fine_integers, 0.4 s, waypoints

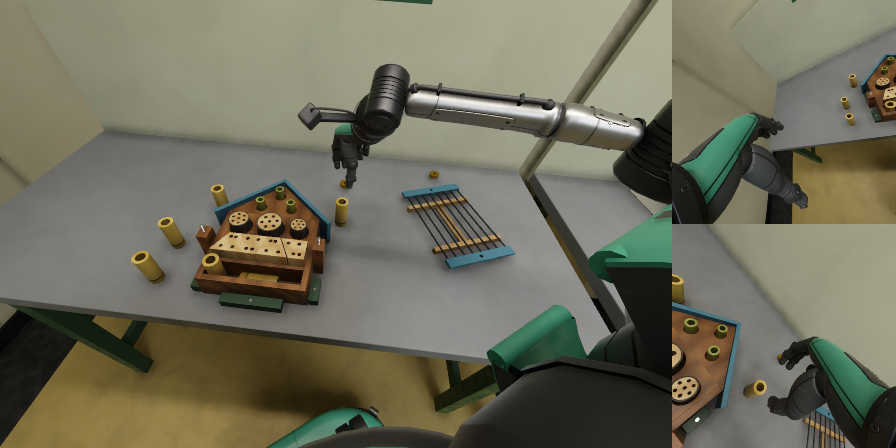R 505 -284 160, 0 0 -100, 97 -24 0, 51, tips 15 14 124, 24 80 125, 6 80 125, -10 40 66, -22 39 60. L 410 331 396, 0 0 -100, -99 16 0, 96, tips 15 12 123, 21 -106 124, 4 -106 125, -13 -107 122, -28 -104 102. Base. Head -28 43. Camera 114 -39 505, 58 -34 -74, -46 -88 4
50504,-28362,16022,-24762,-19325,1,5104,1530,1381,12433,2391,7993,12534,635,7977,12532,-959,4042,6616,-2158,3928,5951,40962,33063,39639,-20320,23948,-42,9600,1507,1202,12308,2109,-10567,12423,400,-10620,12530,-1253,-10690,12154,-2813,-10437,10222,0,0,0,-4859,7499

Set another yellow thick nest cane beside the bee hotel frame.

50782,-25684,16022,-24648,-19476,-67,4444,1531,1949,12383,2391,7743,12534,635,7727,12532,-960,4043,6523,-2105,3941,5854,40939,33051,39627,-20319,23945,-45,9600,1506,1202,12308,2108,-10567,12423,400,-10620,12530,-1254,-10690,12154,-2813,-10437,10222,11,79,-4,-4855,7496
